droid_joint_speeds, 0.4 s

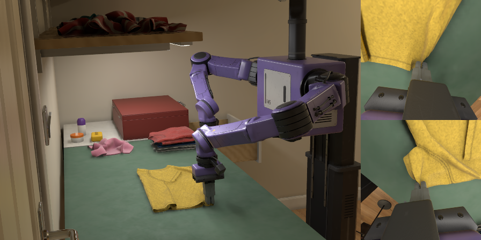R joints 106 56 52 136 -78 -78 40, 329 -176 835, -2 1 -100, 87 -48 -3, 2. L joints 83 41 74 107 -73 -87 0, 443 132 800, -4 0 -100, -100 4 4, 3. Torso joints 735. Base. Camera 920 1479 1398, -27 -94 -22, -96 28 -4

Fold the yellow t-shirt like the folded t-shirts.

[0.16, -0.06, 0.19, -0.35, 0.67, -0.24, -0.75, 1.00, 0.05, -0.11, 0.02, -0.23, 0.32, -0.16, -0.11, 0.95, 0.000, 0.000, 0.000, 0.000]
